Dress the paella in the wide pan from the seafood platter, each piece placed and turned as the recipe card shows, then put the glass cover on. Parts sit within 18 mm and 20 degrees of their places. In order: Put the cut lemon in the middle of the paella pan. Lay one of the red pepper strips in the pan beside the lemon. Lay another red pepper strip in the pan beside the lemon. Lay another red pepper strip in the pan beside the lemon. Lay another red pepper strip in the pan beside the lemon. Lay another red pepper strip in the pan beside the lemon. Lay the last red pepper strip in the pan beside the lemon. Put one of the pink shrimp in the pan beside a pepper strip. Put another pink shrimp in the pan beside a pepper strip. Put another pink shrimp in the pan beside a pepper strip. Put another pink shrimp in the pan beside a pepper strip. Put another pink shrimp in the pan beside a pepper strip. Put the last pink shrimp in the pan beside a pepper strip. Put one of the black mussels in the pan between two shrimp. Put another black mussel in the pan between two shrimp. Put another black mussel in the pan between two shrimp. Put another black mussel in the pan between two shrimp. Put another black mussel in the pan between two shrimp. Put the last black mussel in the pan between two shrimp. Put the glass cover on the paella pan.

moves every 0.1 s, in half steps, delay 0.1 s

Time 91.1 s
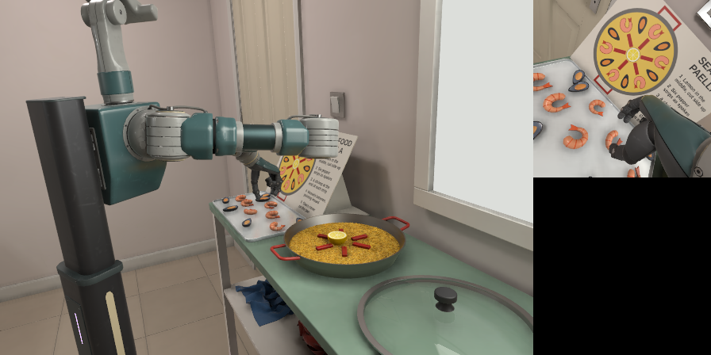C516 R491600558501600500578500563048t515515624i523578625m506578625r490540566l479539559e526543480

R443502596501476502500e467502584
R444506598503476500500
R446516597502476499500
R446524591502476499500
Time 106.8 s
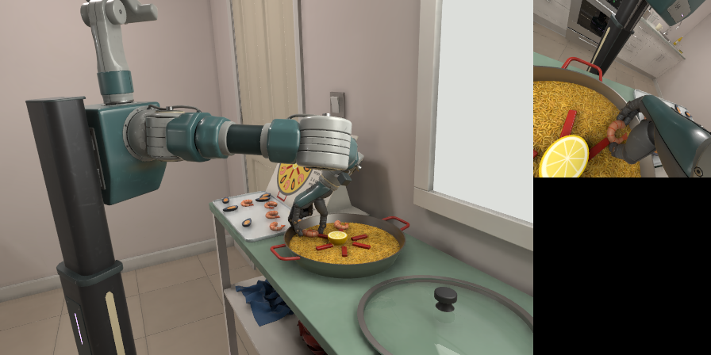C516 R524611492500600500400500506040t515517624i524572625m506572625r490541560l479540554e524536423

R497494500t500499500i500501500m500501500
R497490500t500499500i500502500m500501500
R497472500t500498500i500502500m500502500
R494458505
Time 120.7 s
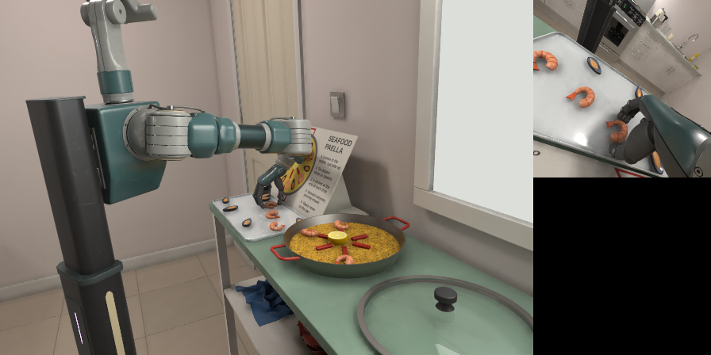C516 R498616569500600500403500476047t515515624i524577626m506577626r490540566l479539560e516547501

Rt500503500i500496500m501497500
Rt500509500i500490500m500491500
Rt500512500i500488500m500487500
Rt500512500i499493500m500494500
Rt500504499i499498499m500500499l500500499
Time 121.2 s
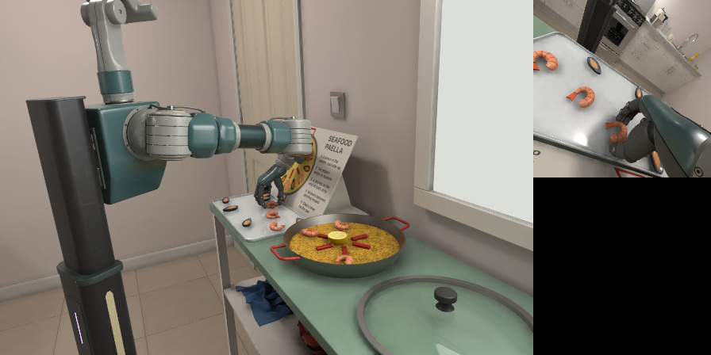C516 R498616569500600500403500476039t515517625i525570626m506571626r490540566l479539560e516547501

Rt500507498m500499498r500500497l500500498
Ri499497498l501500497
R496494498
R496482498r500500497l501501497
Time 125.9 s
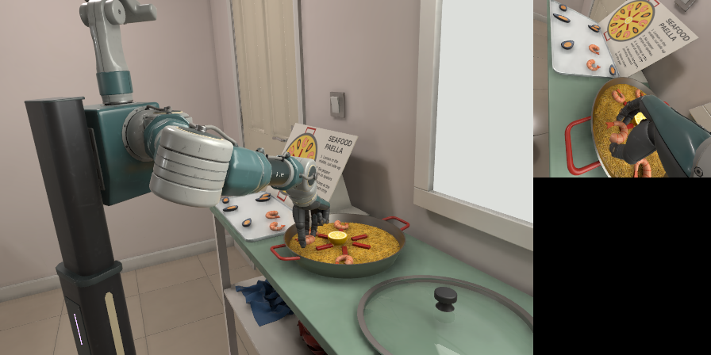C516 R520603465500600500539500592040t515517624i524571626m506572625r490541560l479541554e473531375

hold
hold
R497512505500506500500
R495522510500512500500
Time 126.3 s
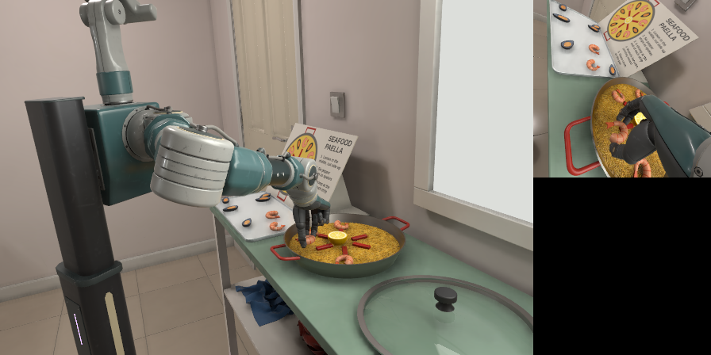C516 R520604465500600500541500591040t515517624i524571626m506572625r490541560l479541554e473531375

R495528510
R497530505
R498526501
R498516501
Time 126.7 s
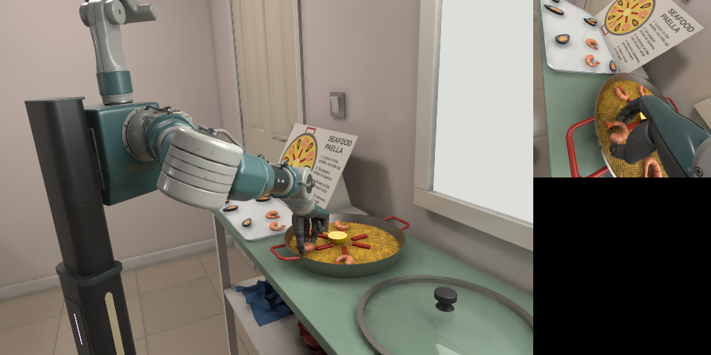C516 R519610466500600500544500590040t515517624i524571626m506572625r490541560l479541554e476532376

R498508501
R498502501
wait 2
Rt500503500i500498500m500499500
R498500501t500501500i500501500m500500501
R498496501t500499500m500501500
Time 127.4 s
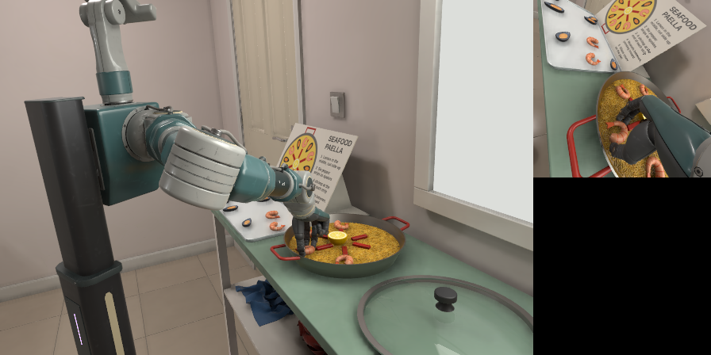C516 R519611466500600501544499590040t515517624i524571626m506572625r490541560l479541554e476532376

R498492501t500498500i500502500m500502500
R497474503
R495458507500498500500i500501500e486498496
R489458528500486500500t500501500i500504500m500502500r500500502l500500502
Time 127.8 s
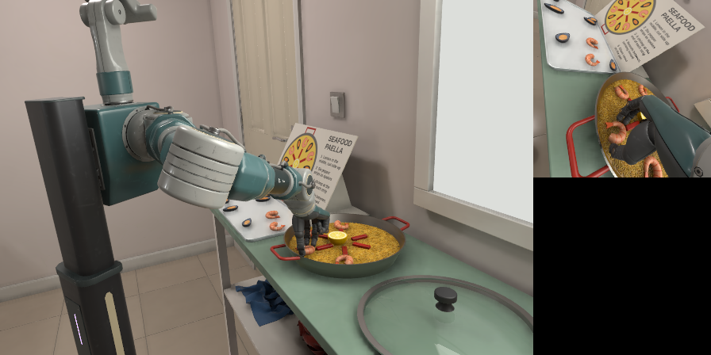C516 R519607466500600501544500590044t515515624i524573626m506574625r490541560l479541554e474531375

R485468553500474500500t500502500i500503500r500500503
R480480578500468500500r500500503
R476488595500466500500m500501500r500500503l500500502
R471492601500466500500t500501500
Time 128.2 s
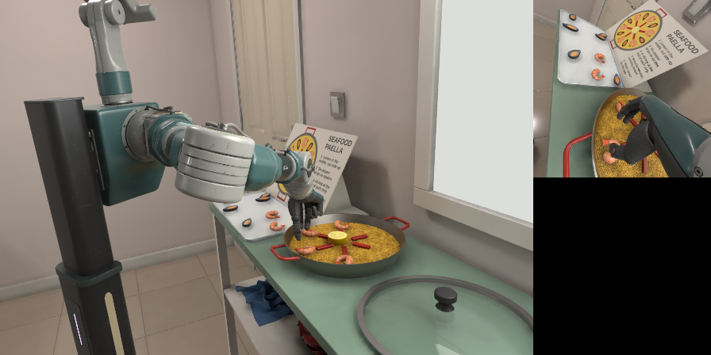C516 R516601478500600501526499597045t515516624i524576626m506576625r490541562l478541556e488532382

R471496601500468500500r500500502l500500502
R469502603500468500500r500500502
R469508603500466500500
R471516598500466500500r500499501l500499501
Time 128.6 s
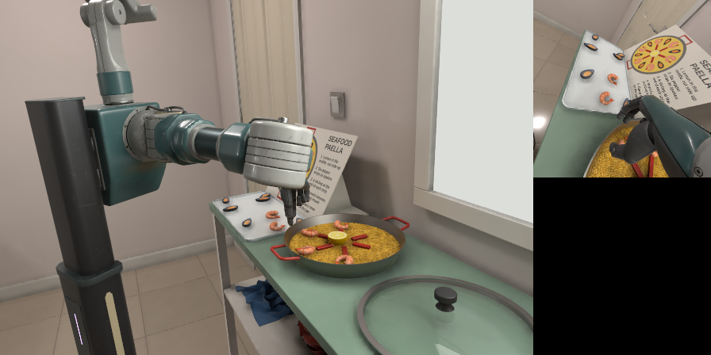C516 R510601500500600500502500600044t515517624i524576626m506576625r490541565l478541558e510533400

R472526590502468499500r500499501
R476536571502468499500e553508584
R482538547503470500500l501500501e535504565
R491524523503482500500l501500501
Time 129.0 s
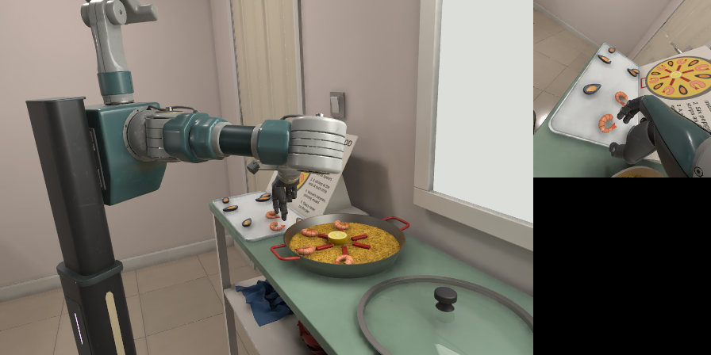C516 R506607518500600500477500597044t515517624i524576626m506576625r490540566l478540559e522535418

hold
hold
R496498498500500500500
R497500500
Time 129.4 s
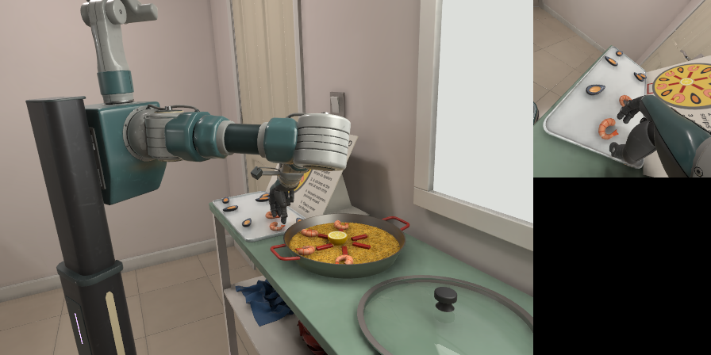C516 R505609519500600501472499596044t515517624i524576626m506576625r490540566l479540560e523535420

hold
R496500501t500499500i499502500m500501500
R485508505500504500500
R475518508500506500500i500501500m500501500
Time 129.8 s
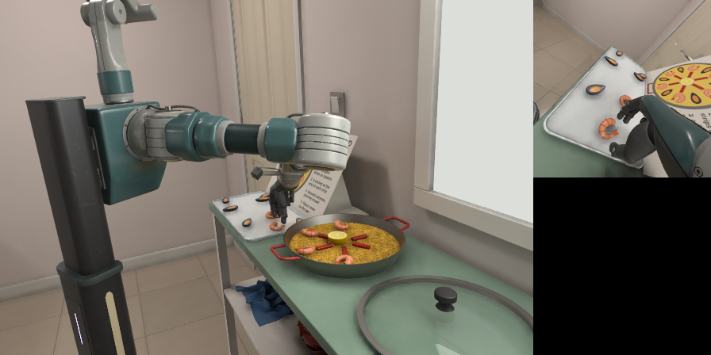C516 R505609519499600500473499596045t515517624i524577626m506577625r490540566l479540560e523536420

R478526505t500499500
R489528502
R496524498
R497516500
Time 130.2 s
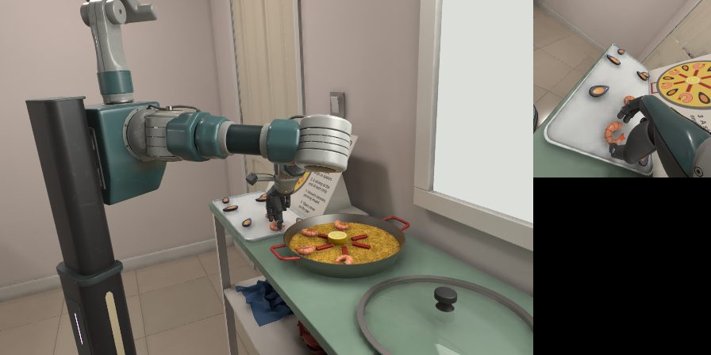C516 R502615520499600500475500597047t515516624i524578626m506577625r490540566l479540560e524537423

R497508500
Rm500501500
hold
hold
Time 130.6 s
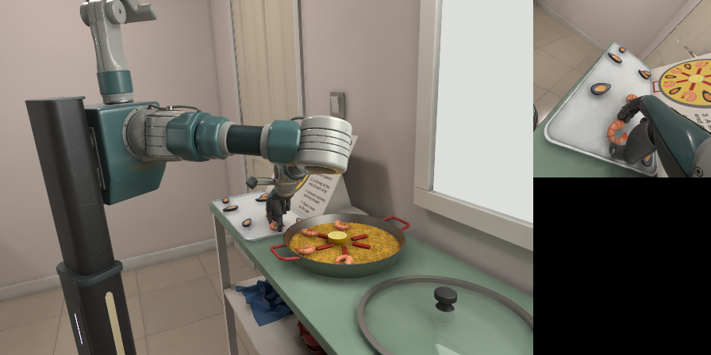C516 R502616521499600500475499597047t515515624i524578626m506577625r490540566l479540560e524537423

Rt500506500i500494500m500494500
Rt500511500i500488500m500489500
Rt500512500i500487500m500488500
Rt501500500i500493500m500501500
Rt500505499i499498499m500499499r500500499l500500499
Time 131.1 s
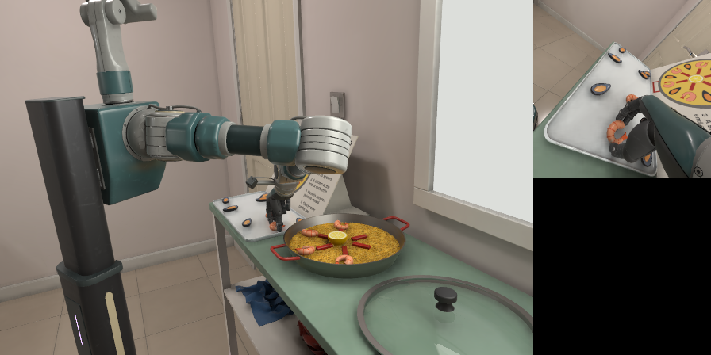C516 R502616521499600501475499597040t515516625i525570626m506572626r490540566l479540560e524537423

Rt501508499m500498499r500500497l500500498
R497500497499502498500m500497499l500500497
R499490498t501509499i499496499m500496499r500500497
R497476500r500500497l501501498
R497464500t500508499r500500497l501501498
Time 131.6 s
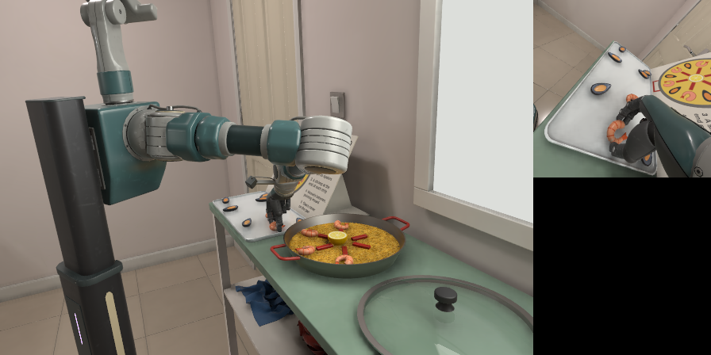C516 R502615520500600500476500597039t515517625i524571626m506572625r490540563l478540557e524537422

R506456495500504500500
R521452487500514500500r500501498l500500498
R543456476500520500500
R562464465500522500500
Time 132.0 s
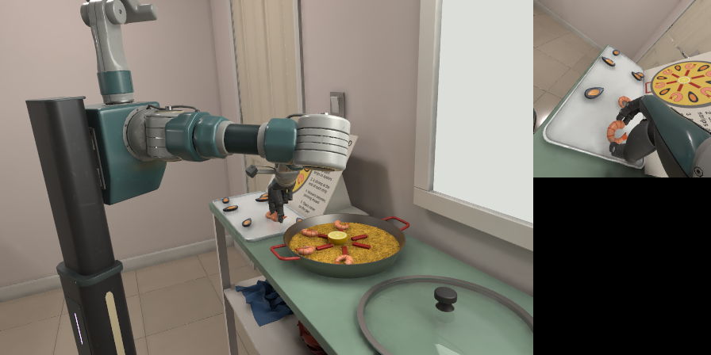C516 R505606519500600500482500598039t515517625i524571626m506572625r490540560l479541554e521535416

R577472458500522500500
R584480454500524500500
R586488453500524500500
R586494453499522498500
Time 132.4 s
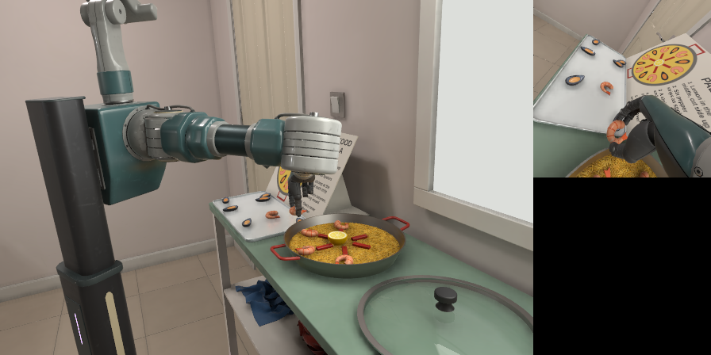C516 R522600509499600501499499600039t515517625i524571626m506572625r490541560l478540554e514533405

R586498453499522498500
R589498453500522500500
R589498453500524500500
R587502451499524498500e487504488
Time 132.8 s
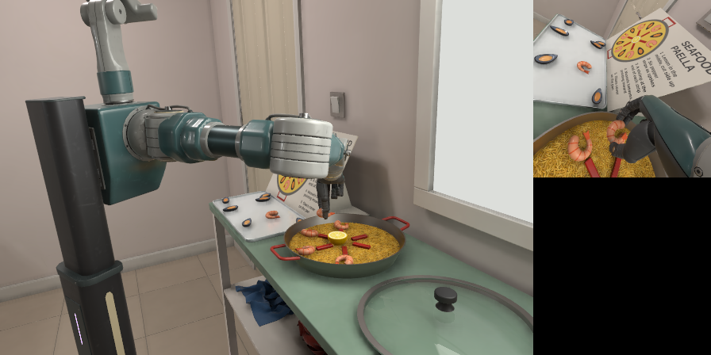C516 R542600499499600501515499599039t515517625i524571626m506572625r490541560l478540554e511533400

R585504451499522498500e491506492
R584504454499522498500e496504498
R575506459500522497500
R561512466502522499500
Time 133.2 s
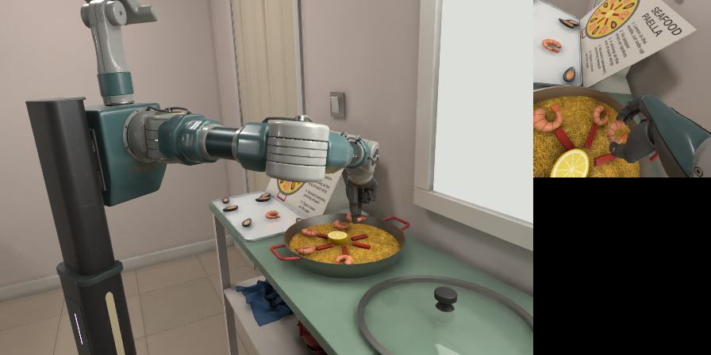C516 R560601489499600500532500595039t515517625i524571626m506572625r490541560l478540554e510534400

R540510476500518500500
R518504490499510498500
R502498499
hold
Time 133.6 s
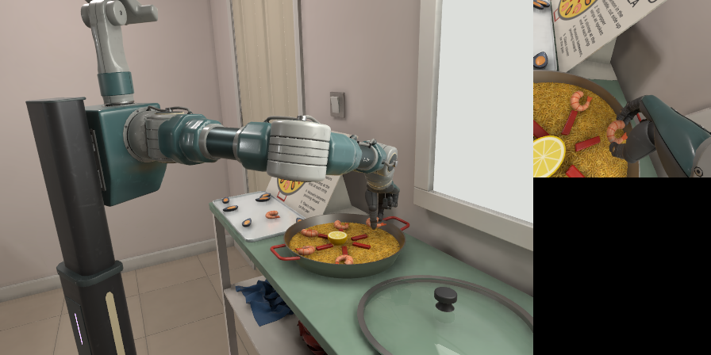C516 R568603485500600500541500591039t515517625i524571626m506572625r490541560l478540554e510534400

hold
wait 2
R494498500
hold
hold
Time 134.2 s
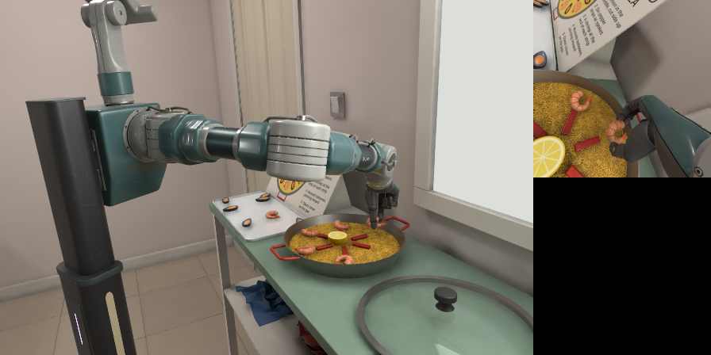C516 R568603485500600500541500591039t515517625i524571626m506572625r490541560l478540554e510534400

hold
R498508501500502500500
R503520503500504500500
R501528502500504500500t499508499i500496499r500501499
R498528501
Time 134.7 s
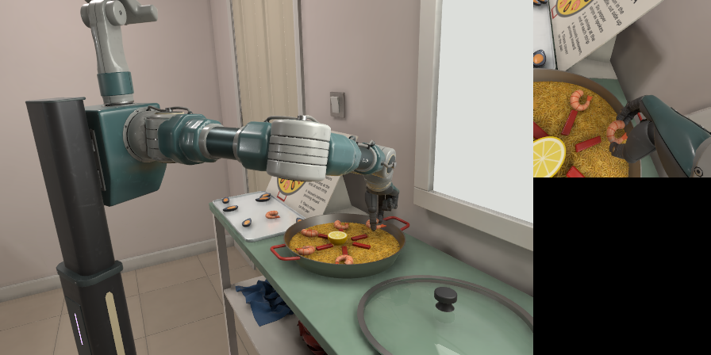C516 R568606485500600500543500590039t515517625i524571626m506572625r490541560l478540554e511534401

R497522500
R496516498
hold
R496500501
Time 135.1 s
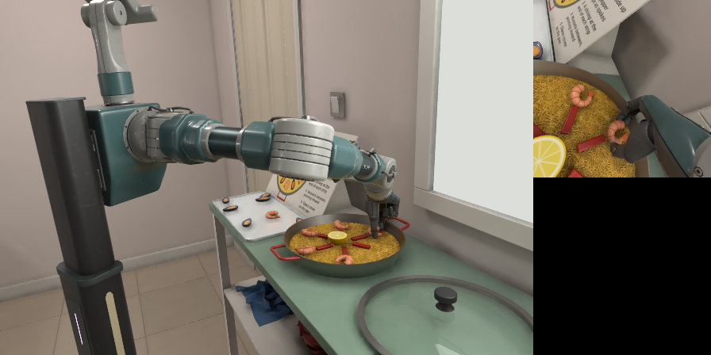C516 R568610485500600500543500590039t514518625i524571625m506572625r490542559l479540554e512534402

hold
hold
Rt501506499i499497499m500497499
R497496500t500502500i500499500m500499500
R497494500t500499500i500501500m500501500
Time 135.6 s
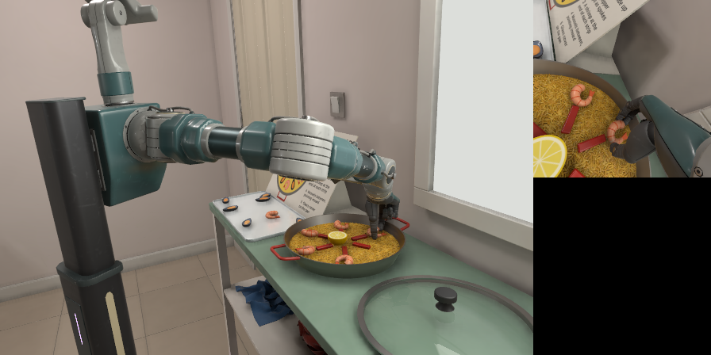C516 R568610485500600500543500590040t514517625i524571625m506572625r490542559l479540554e512534402

R497488500t500499500i500502500m500502500
R496472501t500498500i500502500m500502500
R493456504i500502500m500502500
R472460513500504500500t500499500i500504500m500502500r500500501l500500501
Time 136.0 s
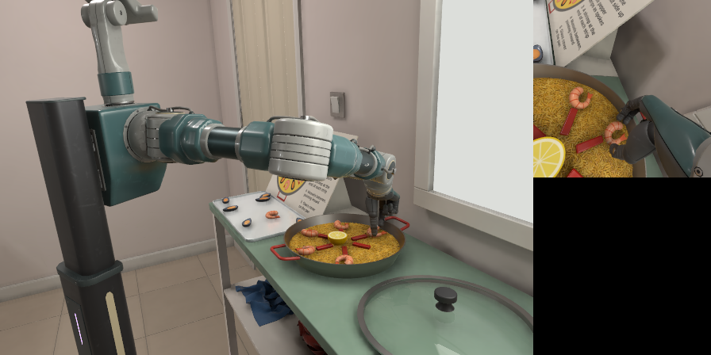C516 R568605485500600500543500590044t514515625i524573625m506574625r490542559l479540554e511534400

R448470526500508500500t501502500i500503500r500500503l500500502
R425480538500508500500r500500504
R411486544500508500500i499500500
R407492548500508500500t501502500l500500502
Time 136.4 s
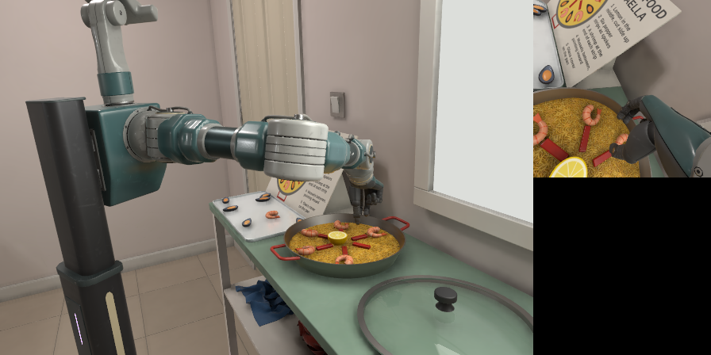C516 R554601492500600500549500587045t514517625i524576625m506576625r490541563l478540556e509533398

R408494552500508500500r500500502
R408496555498508501500
R408498558498508501500l500500501
R410498561500508500500r500499501l500500501
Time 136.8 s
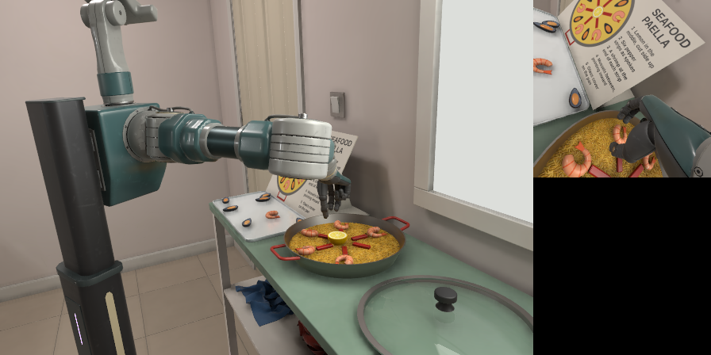C516 R535600504500600500554500584043t515518625i523576625m506576625r490541564l478540557e513534403

R413500564501508502500e541502560
R417500569501510502500r500499501
R421502573500510500500l501499502
R425506575500508500500r500500501e548502609
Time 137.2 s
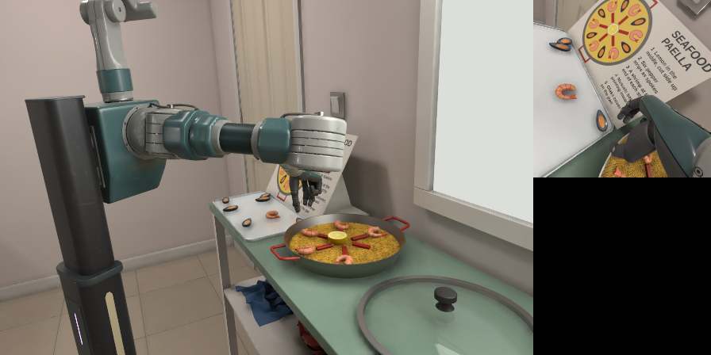C516 R518600519500600500559500581043t515518625i523576625m506576625r490540565l478540559e523536419

R429508577500508500500l501499501e543492621
R434512577499508498500e533504627
R436524573500508500500e521522619
R450534559500508500500e510528597
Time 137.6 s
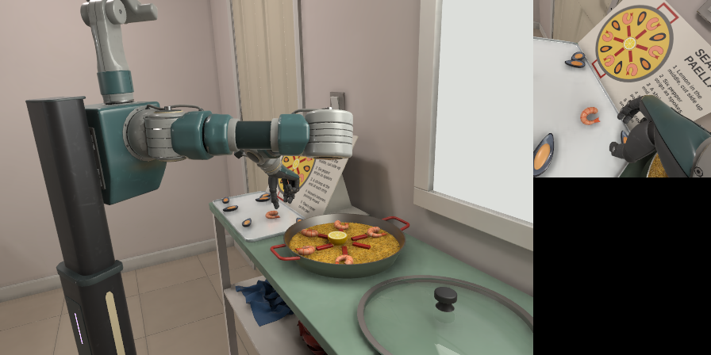C516 R504603535500600500564500577043t515518625i523576625m506576625r490540566l479539560e530537446

R466538540500508500500e503522571
R483526520500506500500e500516537
hold
hold
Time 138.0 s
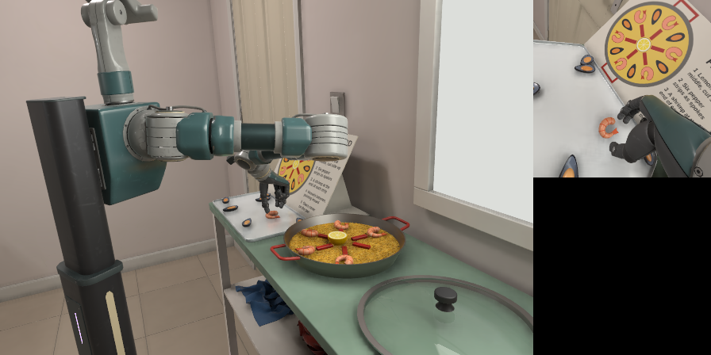C516 R501609541500600500567500574043t515518625i523576625m506576625r490540566l479539560e530540456

hold
R495510515500496500500t500498500i500502500m500502500
R492520528500492500500
R493528522
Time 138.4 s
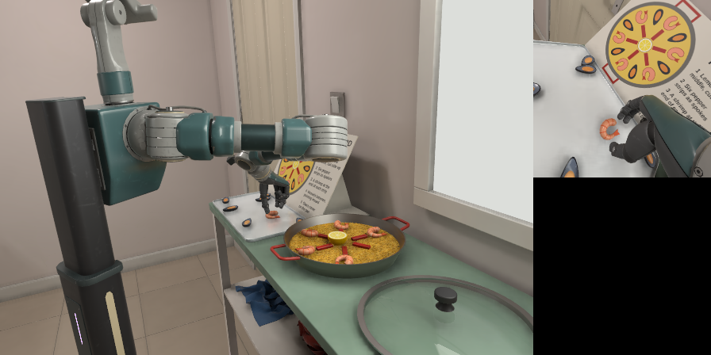C516 R500611544500600500565500576046t515517625i523577625m507577626r490540566l479539560e530542459

R495528507
R496524498
R499516498
hold
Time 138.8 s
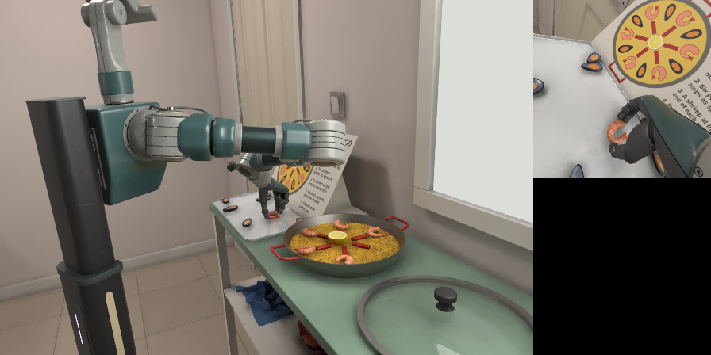C516 R500616545500600500564500577047t515516625i523578625m506577625r490540566l479539560e530544460

hold
Rt500504500i500497500m500497500
Rt500509500i500492500m500492500
Rt500513500i500488500m500488500
Rt500502500i500500499m499500500
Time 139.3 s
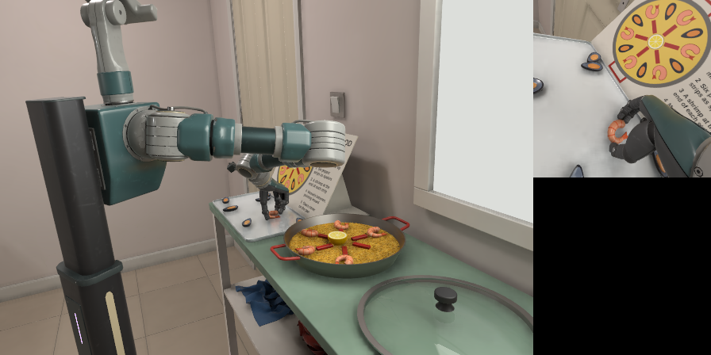C516 R500616545500600500564500577040t515518625i524572626m507573626r490540566l479539560e530544460

Rt500506498i500501499m500500499r500500498l500500498
Rr500500497
Rt501509498i500497500m500496499l500500497
R497492500r500500497
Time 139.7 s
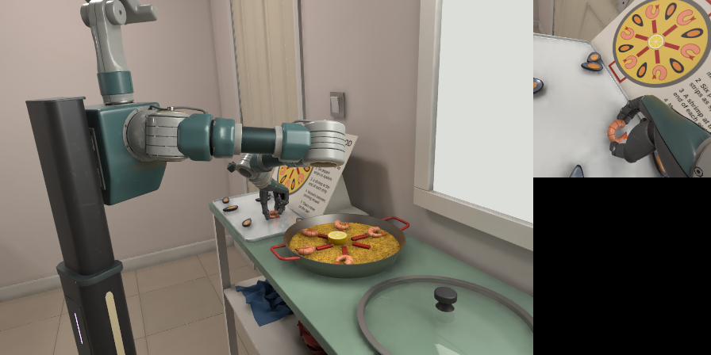C516 R500616545500600500564500577040t515519624i524574625m506575625r490540564l479539558e530544460

R497482500i499496500r500500497l500500498
R497468500m500495499l500501498
R499460496t500506500i499497500m500496500r499501498e504474489
R510452481500506500500
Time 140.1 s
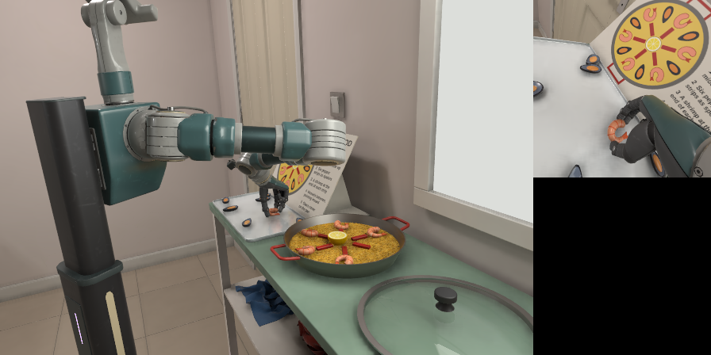C516 R500612545500600500564500576039t515520624i523573625m506574625r491540561l479540555e530541459

R524452464500516500500m500496499
R541458441500520500500
R555466426500522500500
R562478415499522498500
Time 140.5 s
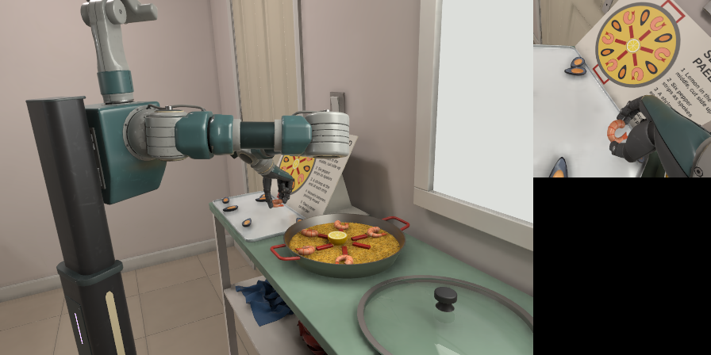C516 R507602535500600501572500569040t515519625i523573626m506574625r490541560l478540555e530537444

R563486414499520498500
R563492414500520500500
R564496411500522500500
R564500411500520500500
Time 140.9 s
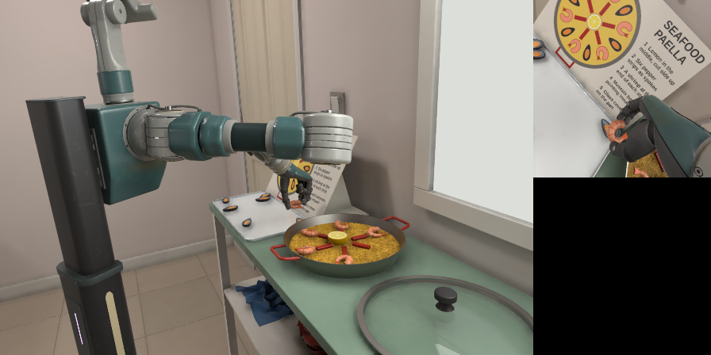C516 R521600517500600501582499557040t515519625i523573626m506574625r490541560l478540555e524535421

R564500411499520498500
R565498413499522498500
R565498413500522500500
R565498413500520500500e446496431
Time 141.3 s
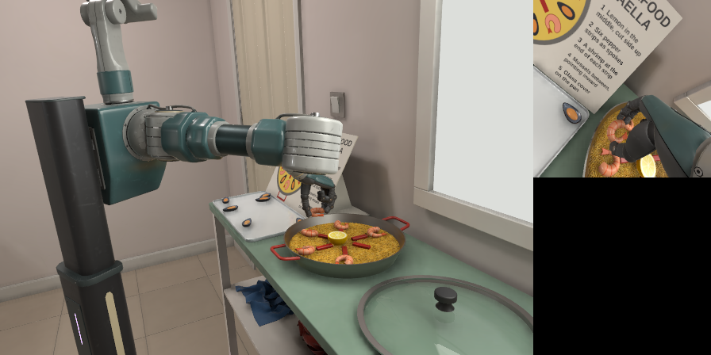C516 R535600498500600501590500543040t515519625i523573626m506574625r490541560l478540555e513533403

R564500411499520498500
R565500413499522498500t499507499
R565500413500522500500
R565502413500520500500
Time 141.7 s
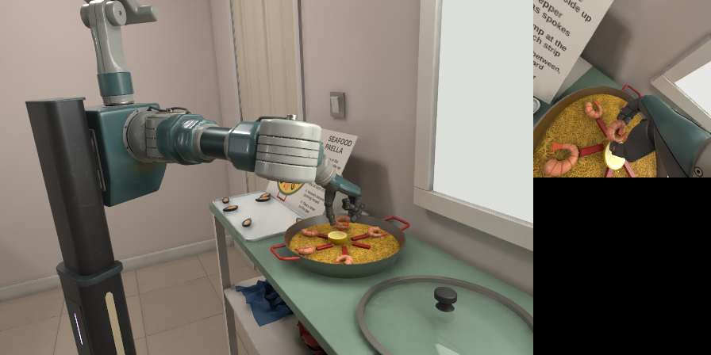C516 R549600479500600500596500529040t515519625i523573626m506574625r490541560l478540555e503532392

R562506415499520498500
R552510429499522498500
R540512445500520500500
R522510470500512500500
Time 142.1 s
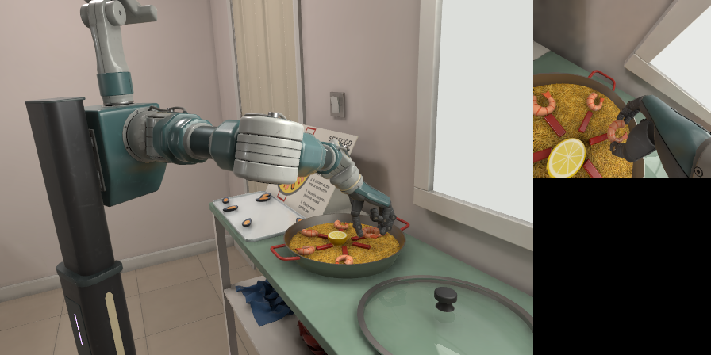C516 R562602462500600500599500514040t514519625i523573626m506574625r490541560l478540555e498530388

R507504489
hold
hold
R498508501500504497500
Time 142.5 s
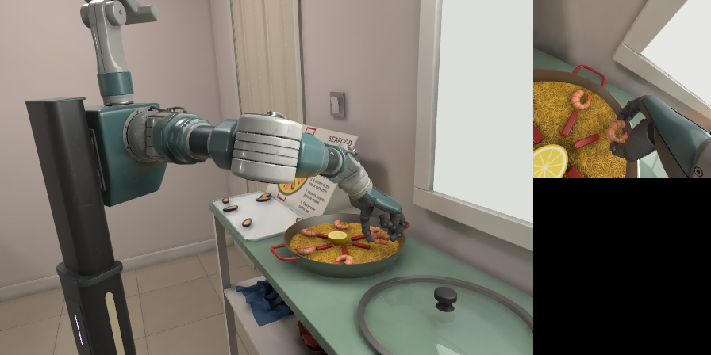C516 R564603459500600500599500511040t514519625i523573626m506574625r490541560l478540555e498530388

R500520503502508499500
R500530503500506500500
R498530501
R496524501
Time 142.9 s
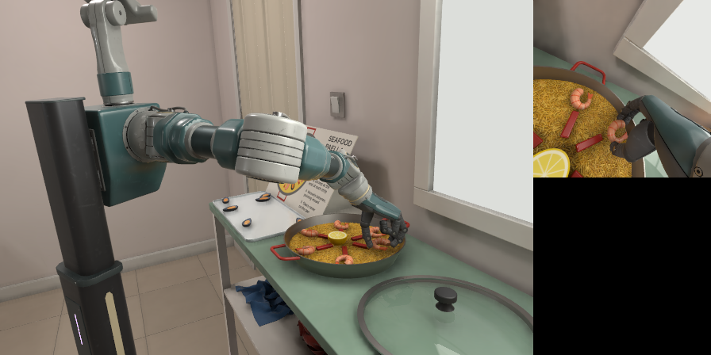C516 R564608460500600500600499507040t514519625i523573626m506574625r490541560l478540555e500530390

R497514500
R497506500
hold
hold
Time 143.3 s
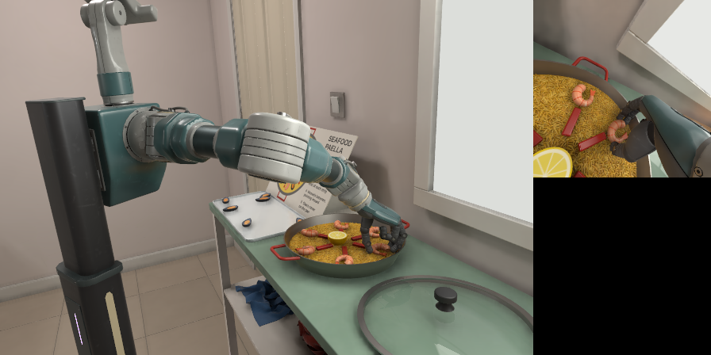C516 R564610460501600500600499507039t514519625i523573626m506574625r490541560l478540555e501530390

Rt500503500i500499500m500498500
R498498501t500499500i500499500m500499500
R498494501i500501500m500501500
R498490501t500499500i500502500m500502500
R497474500t500499500i500503500m500503500
R494458502
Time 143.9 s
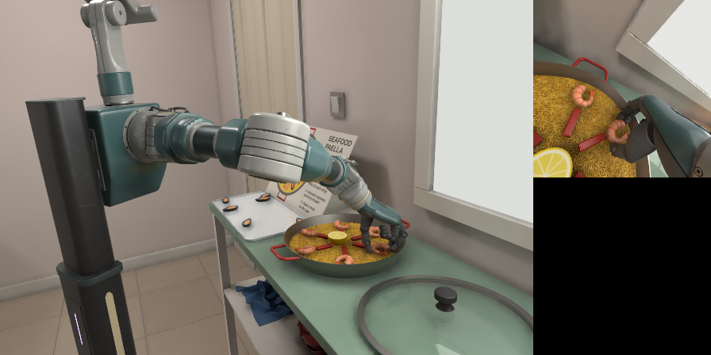C516 R564609460500600500600500507043t514517625i523575626m506576626r490541560l478540555e500530390

R481458521m500500499r500500502l500500501
R466470543500498500500t501500500m500499500r500499503l501499503
R451480563500496500500m500499500r500499504l501498503
R445486574500496500500t501501499l501499503
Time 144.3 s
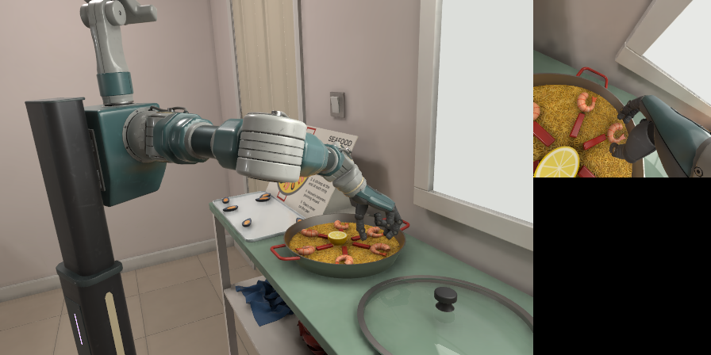C516 R559601466501600500600499508045t514517625i524576626m506576625r490540562l479540557e501530391

R439492579498496501500r500500502l500500502
R436494582498496501500t500501500r500500502
R436498582500496500500l500500501
R436498582500496500500
